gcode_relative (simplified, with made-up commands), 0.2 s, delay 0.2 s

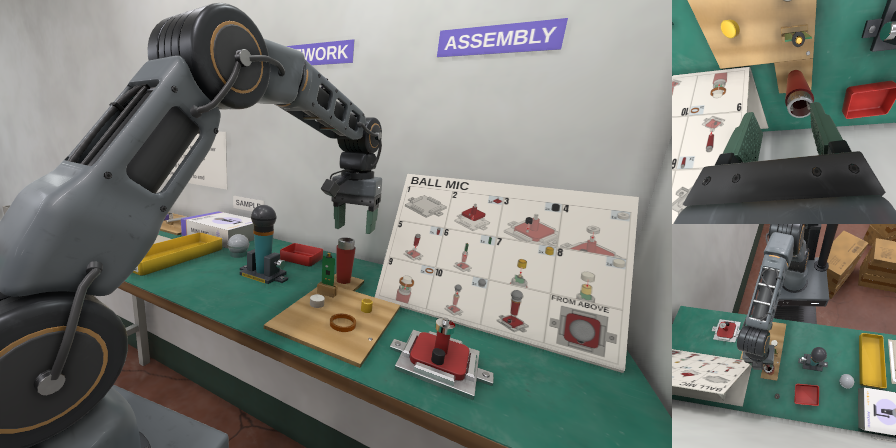R 572 -131 155, 6 -2 -100, 6 100 -1, 61. Base. Camera -63 -305 319, 92 31 -25, 34 -94 7

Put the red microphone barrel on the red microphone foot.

G91 G1 X2.3 Y5.0 Z-12.0 A-0.3 B0.6 C0.4 S60.6
